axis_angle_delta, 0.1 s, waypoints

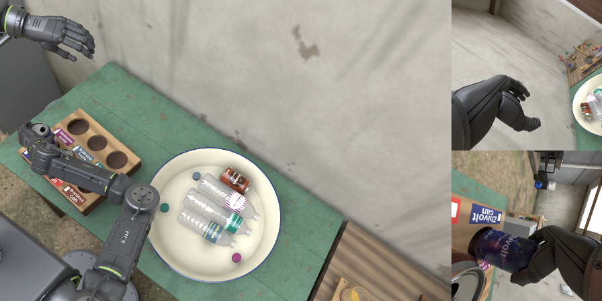R 368 328 150, 72 39 -58, -47 88 2, 58, tips 13 3 105, 17 74 105, 3 72 105, -11 69 102, -23 69 92. L 471 153 538, 43 -45 -79, -26 77 -58, 45, tips 12 -11 104, 18 -68 105, 3 -68 105, -10 -69 102, -23 -70 91. Base. Camera 141 -340 1119, 50 14 -86, 54 -82 18

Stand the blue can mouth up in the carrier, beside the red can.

right position: 0.0 -0.1 -2.0; rotation: -0.61 -0.78 -0.10 0.4; gripper: 4.3; thumb: 0.0 1.3 0.0; index: 0.0 -0.8 0.0; middle: 0.0 -0.4 0.0; ring: 0.0 -0.2 0.0; little: 0.0 0.0 0.0
left position: 0.0 0.0 0.0; gripper: 4.4; thumb: 0.0 0.0 0.0; index: 0.0 -0.1 0.0; middle: 0.0 0.0 0.0; ring: 0.0 0.0 0.0; little: 0.0 0.0 0.0
base: 0.0 0.0 0.0
